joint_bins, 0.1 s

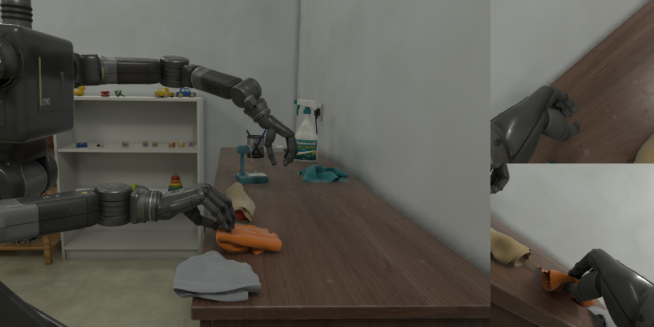R joints 7 45 -35 114 -50 -39 90, 509 -234 844, 76 3 -65, 65 2 76, 0, tips 14 39 123, 20 52 126, 4 52 125, -12 47 122, -27 49 109. L joints 95 28 -105 71 71 -48 50, 657 138 904, -1 -5 -100, -99 10 0, 18, tips 15 -30 124, 21 -64 125, 4 -64 125, -12 -64 121, -28 -65 109. Torso joints 278. Base. Camera 518 -992 1108, 3 98 -18, 100 -3 1

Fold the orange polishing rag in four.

124 129 129 130 124 127 131 0 128 128 128 128 128 128 128 128 128 128 128 128 128 128 128 128 128 128 128 128 128 128 48 128 128 128 128 128 128 128 128 128 128 128 128 128 128 128 128 128 128 128
